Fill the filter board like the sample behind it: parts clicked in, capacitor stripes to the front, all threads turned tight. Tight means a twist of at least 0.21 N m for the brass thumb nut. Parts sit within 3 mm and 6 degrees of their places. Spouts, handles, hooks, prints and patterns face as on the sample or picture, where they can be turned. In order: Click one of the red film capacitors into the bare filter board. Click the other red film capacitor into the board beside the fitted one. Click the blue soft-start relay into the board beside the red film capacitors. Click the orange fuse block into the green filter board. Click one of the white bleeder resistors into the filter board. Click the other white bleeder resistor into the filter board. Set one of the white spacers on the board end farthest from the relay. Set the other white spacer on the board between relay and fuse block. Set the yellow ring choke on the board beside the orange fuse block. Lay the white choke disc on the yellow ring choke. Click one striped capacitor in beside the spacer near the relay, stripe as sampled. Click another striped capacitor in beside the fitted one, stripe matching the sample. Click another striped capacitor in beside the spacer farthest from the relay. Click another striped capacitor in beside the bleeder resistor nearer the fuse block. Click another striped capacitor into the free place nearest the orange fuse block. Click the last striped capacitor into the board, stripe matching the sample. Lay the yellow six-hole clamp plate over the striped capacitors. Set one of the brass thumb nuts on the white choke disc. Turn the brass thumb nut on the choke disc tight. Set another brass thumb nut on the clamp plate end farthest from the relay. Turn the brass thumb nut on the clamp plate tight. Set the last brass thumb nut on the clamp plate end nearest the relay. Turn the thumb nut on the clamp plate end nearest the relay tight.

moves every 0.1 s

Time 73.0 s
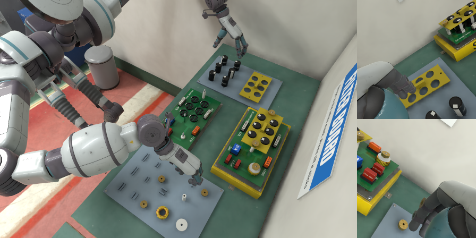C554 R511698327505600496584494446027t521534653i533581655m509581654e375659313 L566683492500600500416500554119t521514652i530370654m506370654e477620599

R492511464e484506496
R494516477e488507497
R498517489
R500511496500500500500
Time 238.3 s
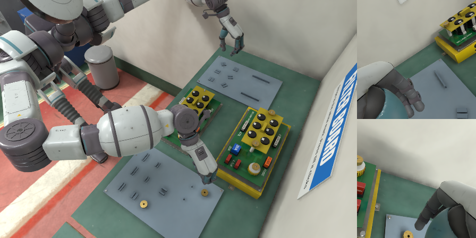C554 R527701330501600499553499415025t521527653i522589654m508554593e400640325 L567683492501600499415501553029t522467653i534418655m509417654e483650601

R509523472499494500500e497512497
R506524482499495499500e498514497
R503524492500496499500e498514497
R501518497e498509498
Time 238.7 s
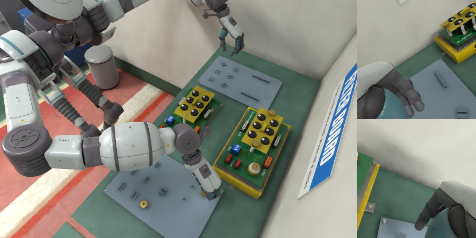C554 R530711321501600499559498420024t521527653i522589654m508554593e399645324 L567683492500600499415501553029t522467653i534418655m509417654e483650601

hold
R500502501
hold
hold
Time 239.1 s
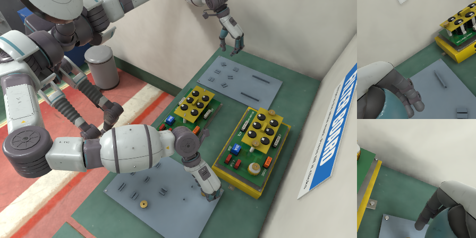C554 R530713321501600499560498420024t521527653i522589654m508554593e399646324 L567683492500600499415501553029t522467653i534418655m509417654e483650601

R500507500t500504500i500498500
R500513500500499500500t500505500i500496500
R500514500t500505500
R500511500t500505500i500496500
